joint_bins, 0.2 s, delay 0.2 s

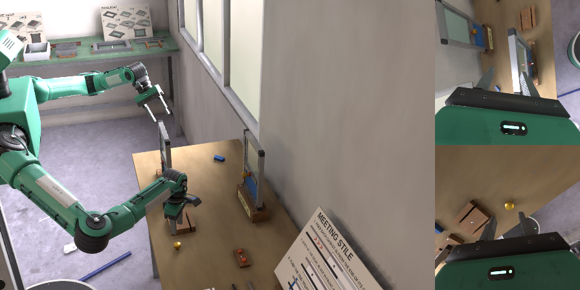R joints 57 48 -68 94 69 -88 -106, 602 -300 109, -1 1 -100, -53 -85 0, 50. L joints 69 42 -55 109 74 -80 -53, 629 127 363, 38 -43 -82, -81 27 -51, 60. Torso joints 776. Base. Camera 388 -1675 1253, 23 84 -50, 96 -27 -1

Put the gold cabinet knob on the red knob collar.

128 128 128 128 127 128 127 115 130 122 129 110 146 115 143 138 128 128 128 128
